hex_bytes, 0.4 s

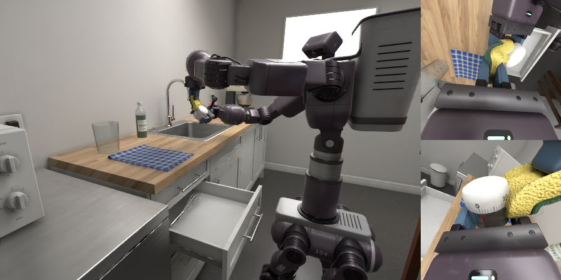R -64 180 1143, -45 -1 -89, -67 -66 34, 61. L -84 86 1155, -10 98 15, 89 15 -42, 11. Camera 643, 0 26 96, 100 -1 0

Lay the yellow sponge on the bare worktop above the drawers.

8008008008008008007507EE7EC7F47F27EB803F03
